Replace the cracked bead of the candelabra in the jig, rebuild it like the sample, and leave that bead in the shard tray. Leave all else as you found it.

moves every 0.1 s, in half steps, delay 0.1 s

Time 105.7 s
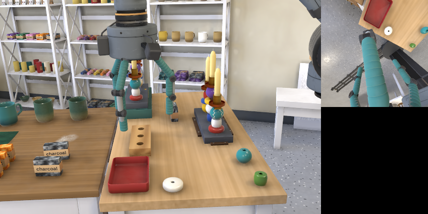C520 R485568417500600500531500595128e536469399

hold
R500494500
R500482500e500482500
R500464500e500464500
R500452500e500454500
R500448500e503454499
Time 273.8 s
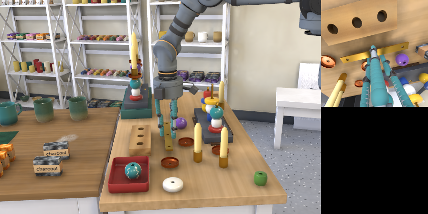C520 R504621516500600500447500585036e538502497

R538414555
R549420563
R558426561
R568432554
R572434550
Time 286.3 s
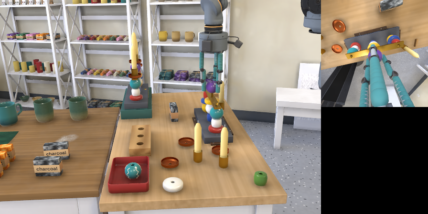C520 R544591541500600500447500585046e568470514

R500514500
R501506499
R500502500
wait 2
R500502500500500500514
hold
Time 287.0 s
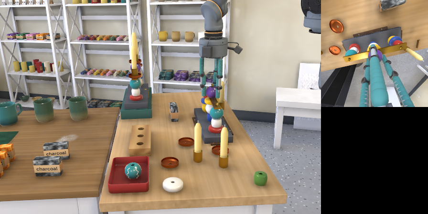C520 R545595541500600500447500585046e567472516

hold
hold
hold
hold
hold
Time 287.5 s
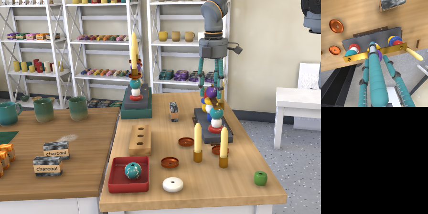C520 R545595541500600500447500585060e567473516

hold
R500486500
R500468500
R500452500
R499446499500500500511
R487448495
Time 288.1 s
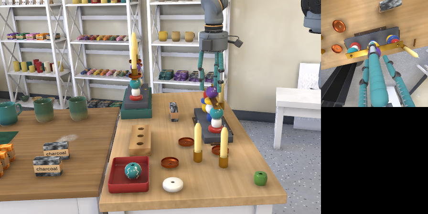C520 R544588542499600500447499585060e569468514

R471458489
R444478473
R425500456
R421522440
R428534430
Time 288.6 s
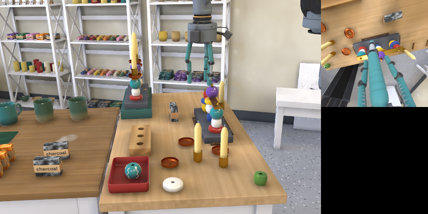C520 R532582535500600500447500585071e565466507

R441544421
R454552417
R467564419500500500500
R479572426
R489576442
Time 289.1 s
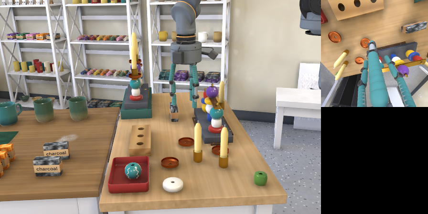C520 R518596513500600500447500585071e550473496

R497576459
R501568477
R502558490
R500542497
R500526500
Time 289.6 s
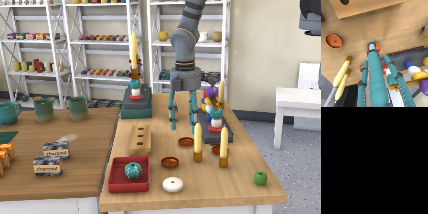C520 R518614505500600500447500585071e541486493

R500512500
hold
hold
hold
R500516503
R503534503
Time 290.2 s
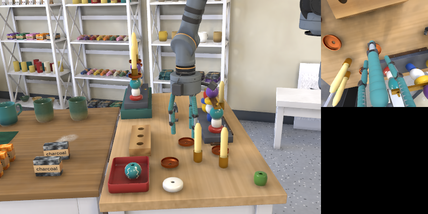C520 R518617505500600500447500585071e540489494

R501540501
R500534500
R499526501
R500518500
R500508500
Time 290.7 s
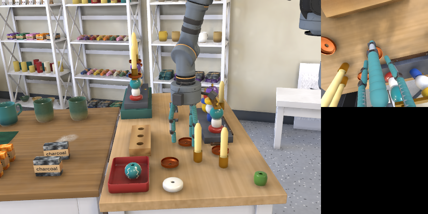C520 R518625506500600500447500585071e538496495

hold
hold
R500500500500500500482
hold
hold
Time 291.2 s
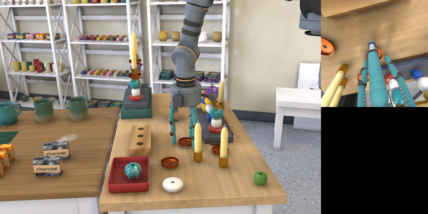C520 R518626506500600500447500585070e538497495

hold
hold
hold
hold
hold
R500486500
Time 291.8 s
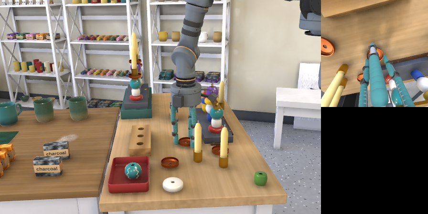C520 R518626506500600500447500585055e538497495

R500468500
R500440503
R501416510
R499402525
R503402538
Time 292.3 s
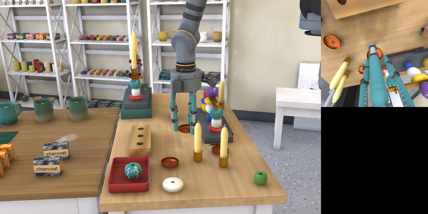C520 R518612507500600500447500585055e541487494

R510406557
R518416568
R531426579
R542436582
R553444579
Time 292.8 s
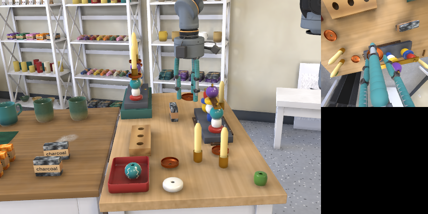C520 R522591522500600500447500585055e554472500

R562450571
R568458560
R567470544
R559484530
R548498518
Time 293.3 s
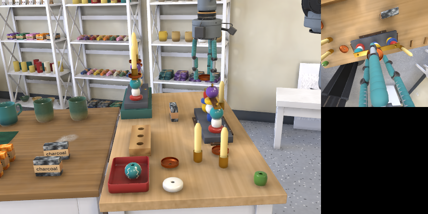C520 R540578540500600500447500585055e569464508

R527512508
R508520503
R500520500
R499514501
R500506500
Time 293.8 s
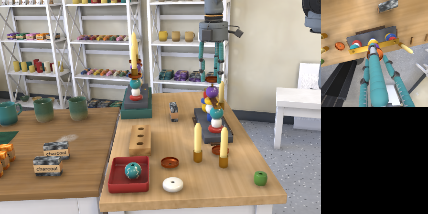C520 R545581542500600500447500585055e572464511

hold
hold
hold
R499502499
R499506499
R500510500
